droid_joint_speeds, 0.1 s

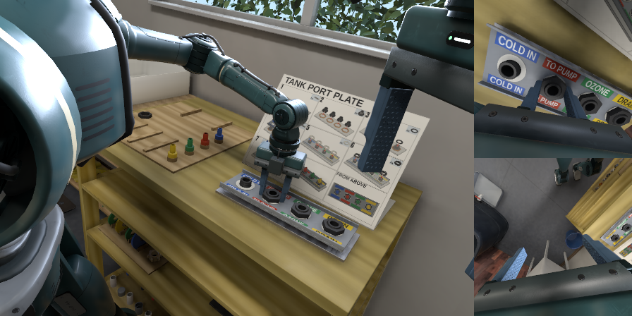R joints -18 132 35 106 -49 89 -144, 383 -291 1226, 0 0 -100, 0 100 0, 110. L joints 79 39 -95 92 81 -78 -70, 484 181 903, 0 0 -100, 82 -57 0, 43. Torso joints 451. Base. Camera 198 -449 1341, 24 85 -46, 97 -20 13

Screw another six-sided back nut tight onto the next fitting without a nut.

[0.00, 0.00, 0.00, 0.00, 0.00, 0.00, 0.00, 0.00, 0.00, 0.00, 0.01, -0.01, 0.01, 0.00, -0.04, 0.50, 0.000, 0.000, 0.000, 0.00]
